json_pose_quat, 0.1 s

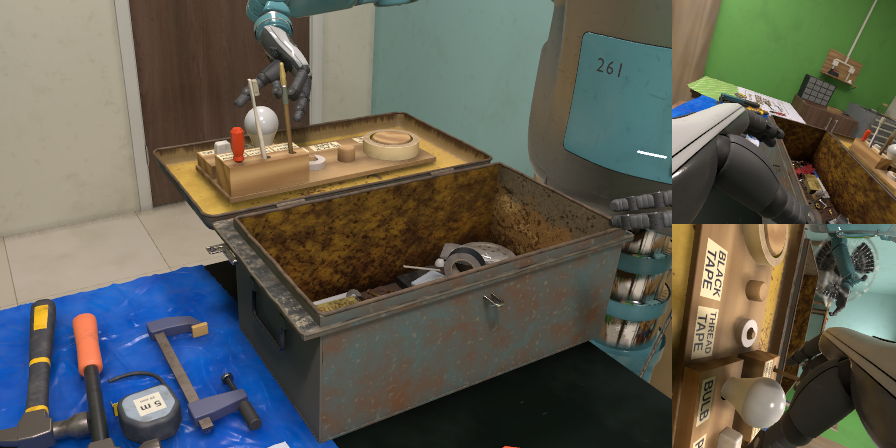R 483 -428 989, 73 23 -64, -33 94 -4, 70, tips 15 -10 123, 16 104 124, 6 44 80. L 377 159 1005, 1 -92 -39, -99 4 -12, 96, tips 15 12 123, 21 -106 124, 4 -106 125. Base. Camera 1090 452 1321, -58 -68 -45, -77 64 2
{"right": {"position": [0.483, -0.428, 0.989], "rotation": [0.422, -0.160, 0.891, 0.054], "gripper": 0.070, "thumb": [0.015, -0.010, 0.123], "index": [0.016, 0.104, 0.124], "middle": [0.006, 0.044, 0.080]}, "left": {"position": [0.377, 0.159, 1.005], "rotation": [0.361, 0.554, -0.625, 0.416], "gripper": 0.096, "thumb": [0.015, 0.012, 0.123], "index": [0.021, -0.106, 0.124], "middle": [0.004, -0.106, 0.125]}, "base": [0.000, 0.000, 0.000]}

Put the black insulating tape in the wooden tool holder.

{"right": {"gripper": 0.072, "thumb": [0.015, -0.012, 0.123], "index": [0.016, 0.105, 0.124], "middle": [0.006, 0.043, 0.074]}}
